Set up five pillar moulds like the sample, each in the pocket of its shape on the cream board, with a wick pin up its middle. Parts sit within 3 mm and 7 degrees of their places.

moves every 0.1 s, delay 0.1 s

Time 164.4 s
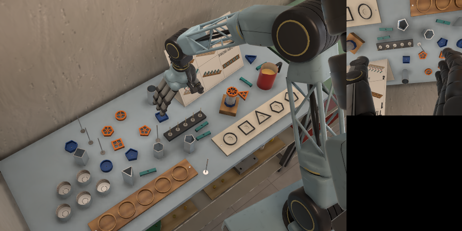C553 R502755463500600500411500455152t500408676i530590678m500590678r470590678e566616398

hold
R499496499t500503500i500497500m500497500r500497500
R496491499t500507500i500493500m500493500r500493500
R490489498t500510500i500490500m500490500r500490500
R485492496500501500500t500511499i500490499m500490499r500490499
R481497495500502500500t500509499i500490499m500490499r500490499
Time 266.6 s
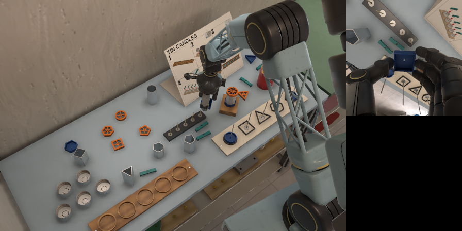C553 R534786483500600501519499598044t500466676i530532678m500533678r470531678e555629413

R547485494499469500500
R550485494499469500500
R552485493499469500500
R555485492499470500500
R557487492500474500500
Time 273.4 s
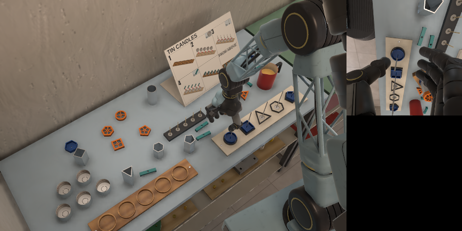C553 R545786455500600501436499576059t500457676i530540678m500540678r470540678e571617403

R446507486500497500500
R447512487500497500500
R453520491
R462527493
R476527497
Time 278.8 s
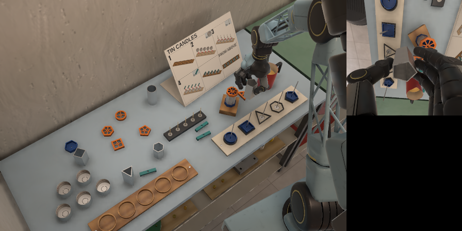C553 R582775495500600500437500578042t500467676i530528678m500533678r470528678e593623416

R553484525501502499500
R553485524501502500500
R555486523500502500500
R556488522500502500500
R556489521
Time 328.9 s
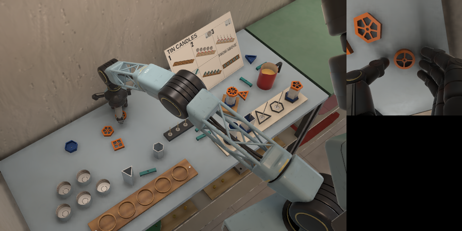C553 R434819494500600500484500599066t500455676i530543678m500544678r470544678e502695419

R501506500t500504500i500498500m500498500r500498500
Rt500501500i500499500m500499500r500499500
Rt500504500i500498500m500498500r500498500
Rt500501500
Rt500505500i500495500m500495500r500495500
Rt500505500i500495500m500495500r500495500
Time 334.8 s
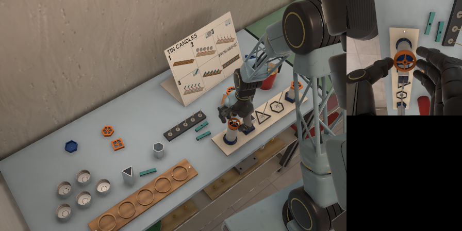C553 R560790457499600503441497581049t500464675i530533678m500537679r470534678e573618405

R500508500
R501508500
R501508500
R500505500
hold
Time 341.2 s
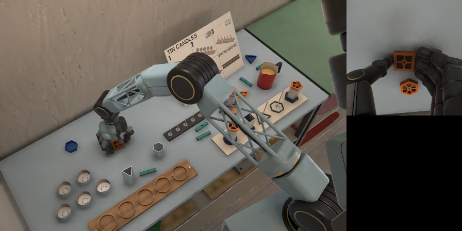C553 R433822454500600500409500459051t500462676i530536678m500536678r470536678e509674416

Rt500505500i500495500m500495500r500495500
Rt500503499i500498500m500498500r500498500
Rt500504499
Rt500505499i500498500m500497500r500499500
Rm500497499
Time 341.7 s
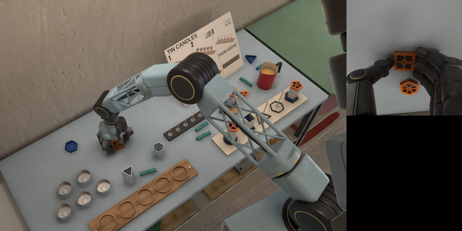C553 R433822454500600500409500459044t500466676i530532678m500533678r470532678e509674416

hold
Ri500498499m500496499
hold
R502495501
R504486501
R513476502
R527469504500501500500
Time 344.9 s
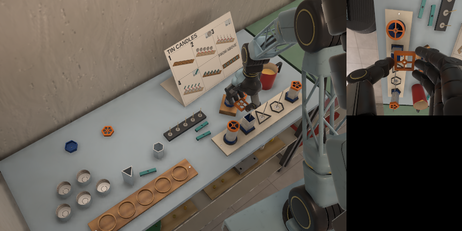C553 R573776473500600500440500580043t500466676i530531678m500533678r470531678e582615404

R529513504
R513514502
hold
hold
hold
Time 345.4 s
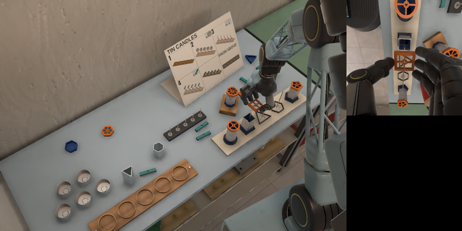C553 R584781475500600500442500582043t500466676i530531678m500533678r470531678e585618408

hold
R496506497
R492511493500500499500
R490517492
R491518494501500499500
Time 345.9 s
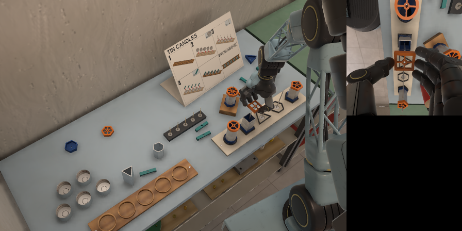C553 R582783474500600500442500582043t500466676i530531678m500533678r470531678e583618408

R496515496
R499511499
R500509499
R500510500
R499513500
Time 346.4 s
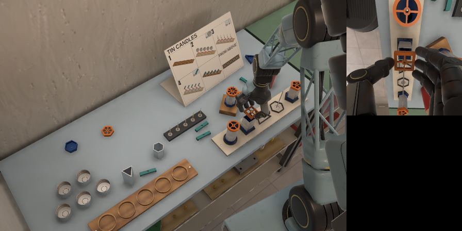C553 R580790472501600501442500582043t500466676i530531678m500533678r470531678e581621412

R499517500
R500518500
R500517501
R500513500
R500511500
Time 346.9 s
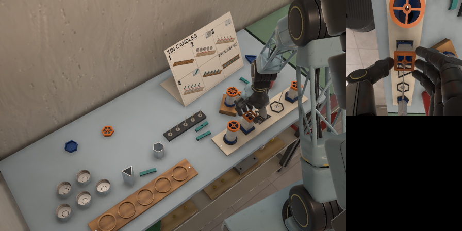C553 R580797472501600501442500582043t500466676i530531678m500533678r470531678e580626418

hold
hold
R500500500
hold
hold
Rt500502500i500499500m500498500
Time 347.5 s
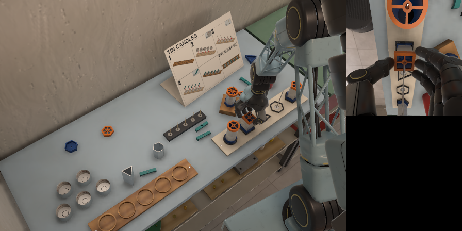C553 R580800472501600501442500582044t500466676i530531678m500533678r470531678e580628421

Rt500499500i500500501m500499500
Ri500501500m500501500r500501500
Rt500499500m500501500
Rt500499500i500501500m500502500r500502500
Rt500498500i500502500r500502500
Rt500494500i500505500m500505500r500506500
Ri500505500m500504500
Rt500496500m500502500
Rr500502500
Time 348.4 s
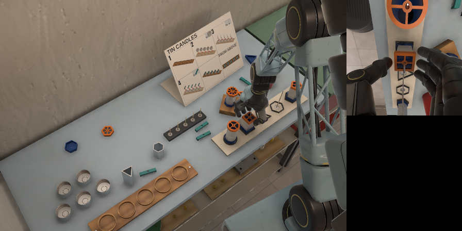C553 R580800472501600501442500582054t500461676i530537678m500538678r470537678e580628421

Ri500501500
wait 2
R500491500
R500480500
R500465500
R500455500
R500449500
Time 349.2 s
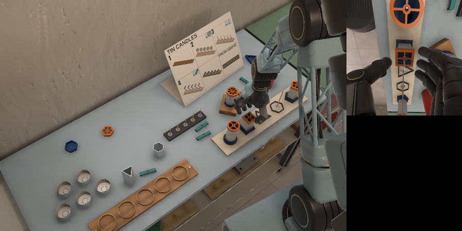C553 R580793472501600501442500582055t500460676i530538678m500538678r470538678e581623415

R500450500
R500459500
R500472500
R500486500
hold
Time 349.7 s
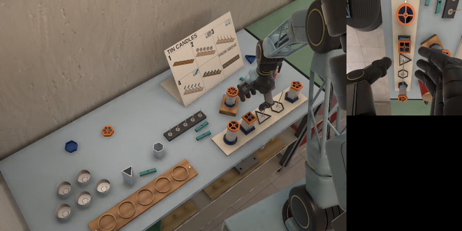C553 R580771472501600501442499582055t500460676i530538678m500538678r470538678e583613399

hold
hold
R500500500
B501500499
B505500490
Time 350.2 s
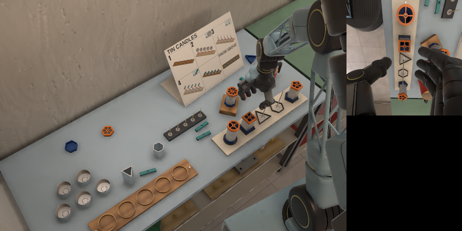C553 R580770472501600501442500582055t500460676i530538678m500538678r470538678e583612398

B513500474
B522499456
R501501502 B529499444
B530498441
R501500500 B528499446
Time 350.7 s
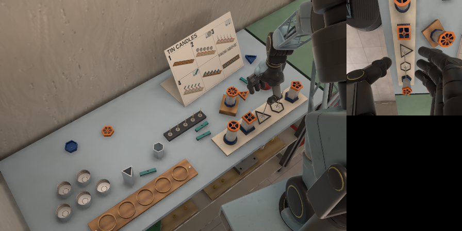C553 R592770481501600501451500587055t500460676i530538678m500538678r470538678e588612407

B521499458
B512500477
R499499499
R498499498
hold
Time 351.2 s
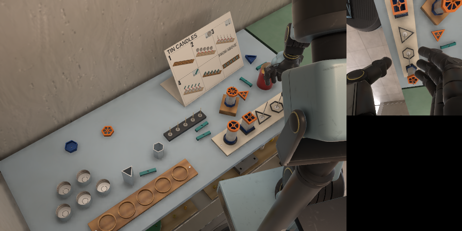C553 R608770489501600501462500593055t500460676i530538678m500538678r470538678e594613416

hold
hold
hold
R495493499t500498500i500502500m500502500r500502500
R487487498t500495500i500505500m500504500r500505500
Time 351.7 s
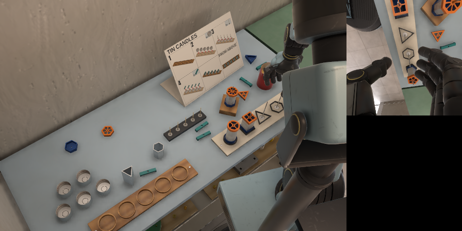C553 R607770489501600501462500593055t500460676i530538678m500538678r470538678e594612416

R471487494
R455493491m500503500
R444500490
R441504490
R441507489500499500500
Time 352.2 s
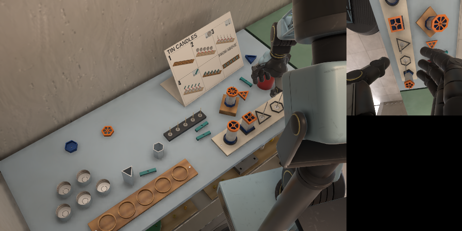C553 R591766486501600501462500593063t500456676i530542678m500542678r470542678e588610411

R442508489
R441510489
R441510489500499501500
R441511489
R442511489500498501500
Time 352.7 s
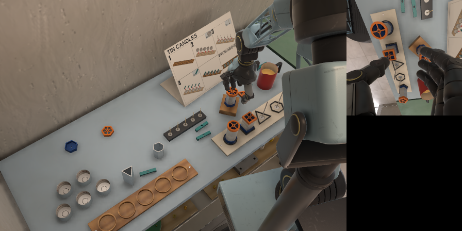C553 R561771481502600501461500592063t500455676i530542678m500542678r470542678e576611411

R442512489
R442512489
R442511489500499501500
R442511489500498501500
R442511489
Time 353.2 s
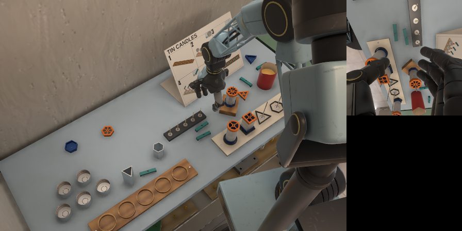C553 R529777476501600501459500591063t500455676i530542678m500542678r470542678e558617413

R442512489500498500500
R441511489
R442511489500498501500
R442511489500498501500
R443512488500498501500
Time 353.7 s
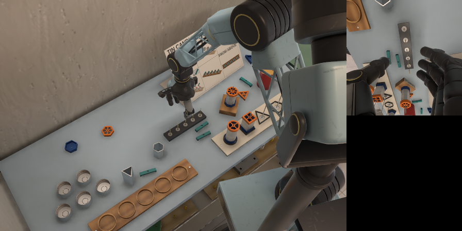C553 R499783471501600500456500590063t500455676i530542678m500542678r470542678e542625414

R442512489
R442512489500499501500
R442511489500498501500
R442511489
R442511489500498501500
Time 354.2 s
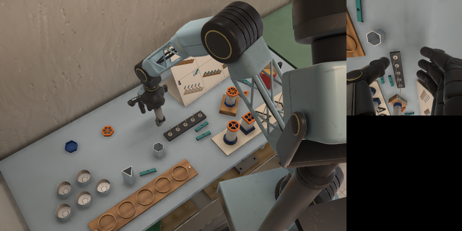C553 R473788466501600500454501589063t500455676i530542678m500542678r470542678e528633414

R443512489
R443511489500498501500
R442511489
R442511488
R442512489501499501500
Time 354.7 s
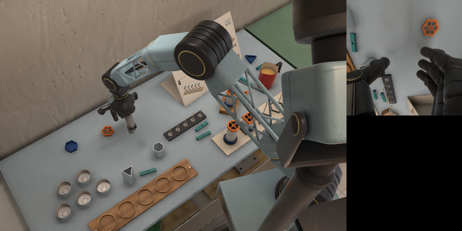C553 R443794461501600500452501587063t500455676i530542678m500542678r470542678e512646413

R442512489
R443513489500499501500
R443514489500499501500
R443515489
R443516488501499501500
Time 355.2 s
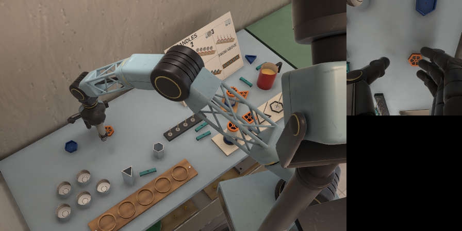C553 R414800456501600500450501587063t500455676i530542678m500542678r470542678e496665411

R445518489
R450521490500499501500
R456523492
R468523494
R482522497
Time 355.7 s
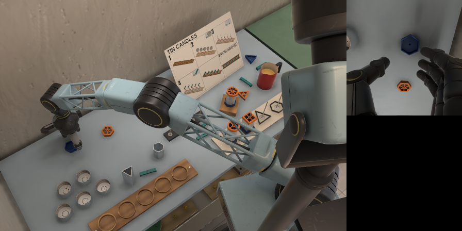C553 R387810452501600500449501586063t500455676i530542678m500542678r470542678e483694408

R493515499
hold
R500500500
hold
hold
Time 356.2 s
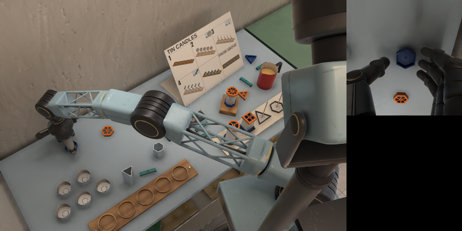C553 R382816451500600500449500586063t500455676i530542678m500542678r470542678e480705407

hold
hold
R501499501
hold
hold
hold
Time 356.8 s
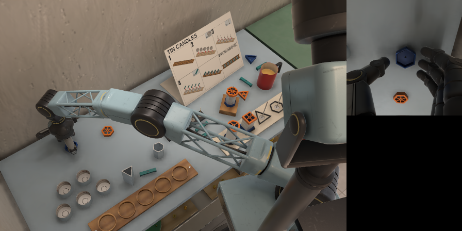C553 R382816451500600500449500586063t500455676i530542678m500542678r470542678e481704407

R500504502
R500509504t500502500i500498500m500498500r500498500
R500514504i500499500m500499500r500499500
R500513502t500504500i500498500m500498500r500498500
R500508500t500501500i500499500m500499500r500499500
Rt500503500i500498500m500498500r500498500
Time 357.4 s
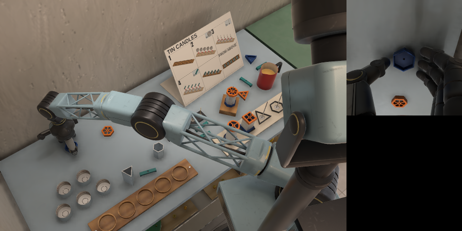C553 R382820452500600500449500586061t500457676i530541678m500541678r470541678e480709408

Rt500501500m500499500
R501499500t500502500m500498500
Rt500505500i500495500m500495500r500495500
Rm500495500r500495500
Rt500506500i500495500m500494500r500495500
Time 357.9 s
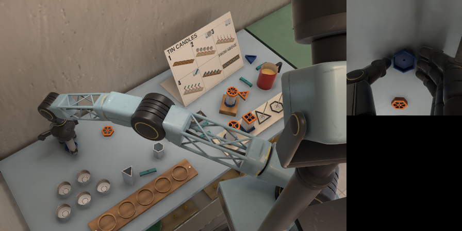C553 R382821452500600500449500586056t500459676i530539678m500539678r470539678e480709408

Rt500505500i500495500m500495500r500495500
Rt500503499i500498500m500498500r500498500
Rt500503499m500498499
Rt500504499i500499500m500496499r500499500
hold
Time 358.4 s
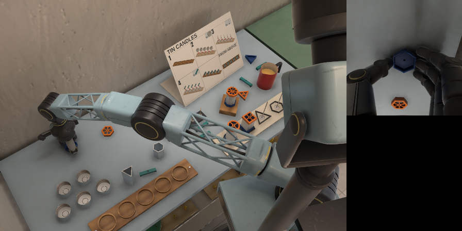C553 R382821452500600500449500586047t500464676i530534678m500535678r470533678e480709408

hold
R504491501
R509482502
R521476506
R533476508
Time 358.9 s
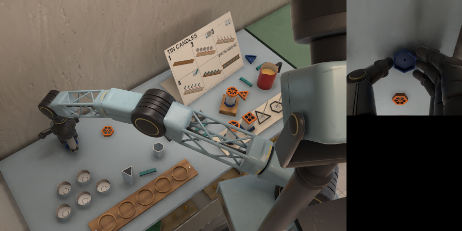C553 R385817453500600500449500586047t500465676i530533678m500535678r470533678e481704408

R544478512
R551479512e522441504
R556482514
R557483514
R557486514
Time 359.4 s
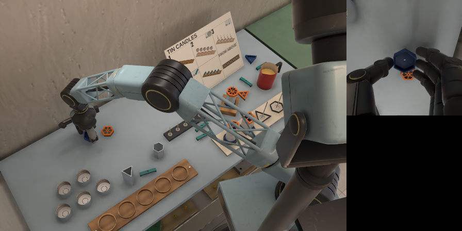C553 R409807458499600500449500586047t500465676i530533678m500535678r470533678e491676411

R557487514500499499500
R557488514
R558488514
R558489514
R557489514
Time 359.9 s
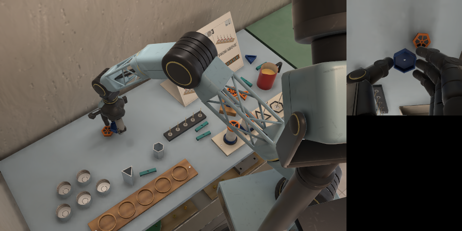C553 R438801464499600501448499586047t500465676i530533678m500535678r470533678e506655415

R557489514499499499500
R558489514
R558489514500499499500
R558489514
R557489514500499500500
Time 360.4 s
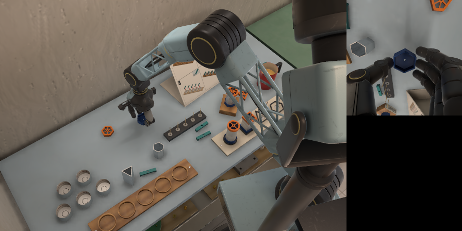C553 R467796471500600501447499585047t500465676i530533678m500535678r470533678e522641419

R558489514
R558489514
R558489514499499499500
R557489514
R557489515500499499500
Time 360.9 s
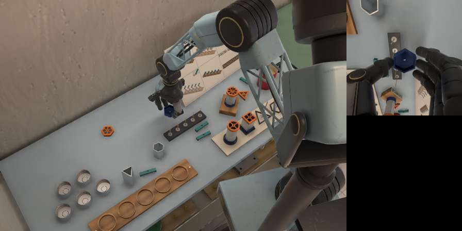C553 R496790477499600500446500584047t500465676i530533678m500535678r470533678e539631423

R557489514
R557489513
R558489514499499500500
R558489514
R558489514500499499500
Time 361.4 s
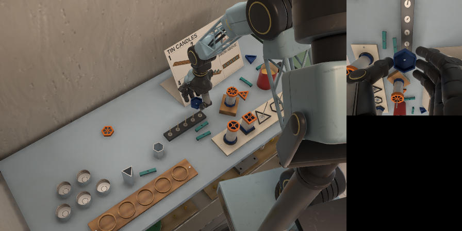C553 R525785484499600500444500583047t500465676i530533678m500535678r470533678e557624424

R558489513500499499500
R557489514
R558489514
R558490514500499500500
R558489514
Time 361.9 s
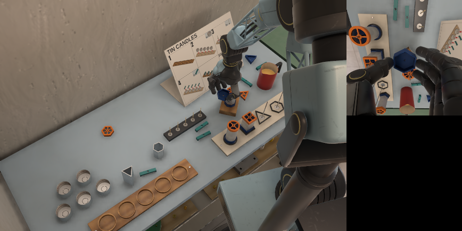C553 R554779490500600500443500582047t500465676i530533678m500535678r470533678e574619424

R558490514
R558489514500500499500
R557489514500499499500
R557490514
R558492513
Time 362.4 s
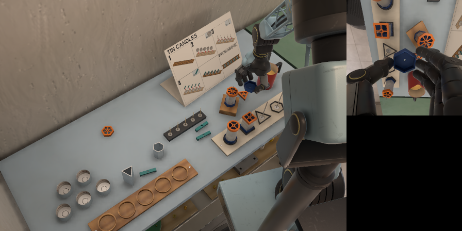C553 R583774496500600500442500581047t500465676i530533678m500535678r470533678e589616423

R558494514
R558495514
R559498514
R557503513
R552510511
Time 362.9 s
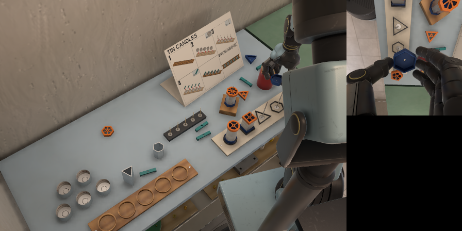C553 R613772503500600500442500581047t500465676i530533678m500535678r470533678e602618425

R538517509
R521520506e508512516
R507516502e501508511
Re498503504
hold
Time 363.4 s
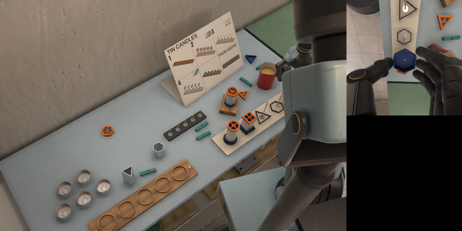C553 R626779506500600500442500581047t500465676i530533678m500535678r470533678e610623432

hold
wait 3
R500500499
hold
hold
R494504494500499500500
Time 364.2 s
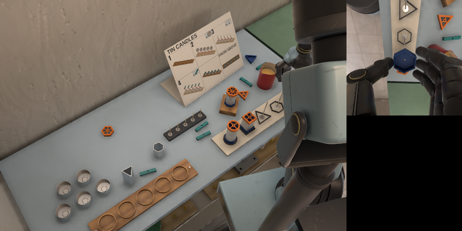C553 R626779506500600500442500582047t500465676i530533678m500535678r470533678e610623432

R488509490
R485515488501500501500
R488517490501500501500
R494515493
R497511497
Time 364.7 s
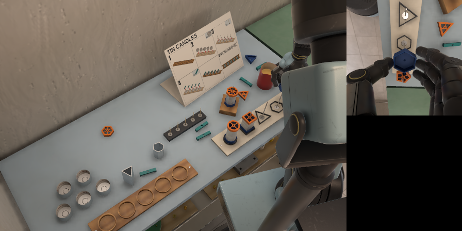C553 R621784502499600501442499581047t500465676i530533678m500535678r470533678e609624432

R499509500
R500511500
R501518500
R500526500
R500534500
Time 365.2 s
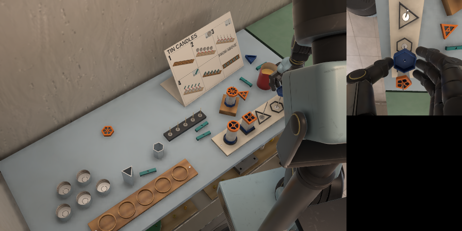C553 R620791501499600501441499581047t500465676i530533678m500535678r470533678e609627436

R500538500
R501539500
R501537500
R500531499
R500523499
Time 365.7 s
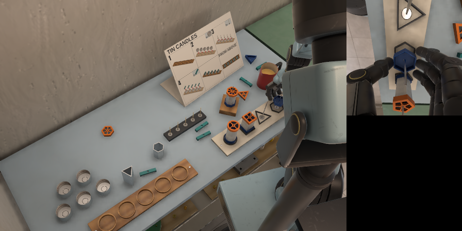C553 R621809501499600501441499581047t500465676i530533678m500535678r470533678e612638448

R500512500
hold
hold
hold
hold
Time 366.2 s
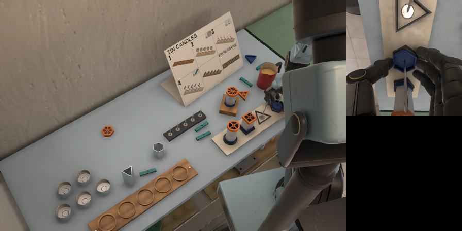C553 R621815501499600501441499581047t500465676i530533678m500535678r470533678e613642452

R500502500
R500504501
R500505501
R500504501
hold
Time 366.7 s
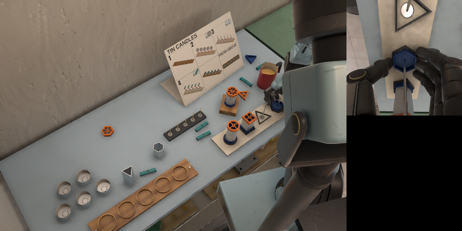C553 R621817502499600501441499581047t500465676i530533678m500535678r470533678e613644453

R500501499
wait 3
Rt500501500m500498500
Rt500499500m500500501
Ri500501500m500501500r500501500
Rt500499500
Rt500499500i500502500m500501500r500502500
Rt500498500i500502500m500502500r500502500
Rt500495500i500506500m500506500r500506500
Rt500495500m500506499
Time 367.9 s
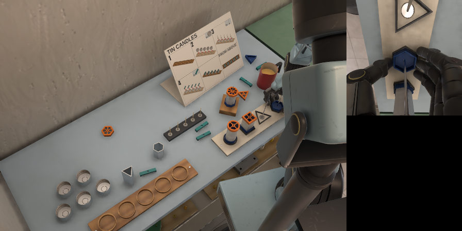C553 R621817501499600501441499581051t500463676i530535678m500537679r470534678e613644453

Rm500503500
Rm500499500r500502500
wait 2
R499491500
R498480500
R495465499
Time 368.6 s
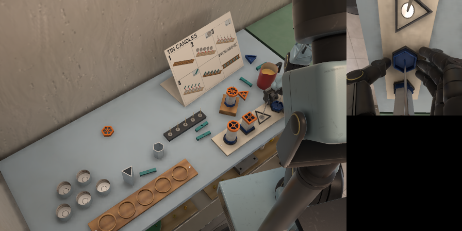C553 R621815501499600501441499581058t500459676i530539678m500540678r470539678e612641451

R491456496
R483452492
R475453489
R465459485
R459466482500501500500
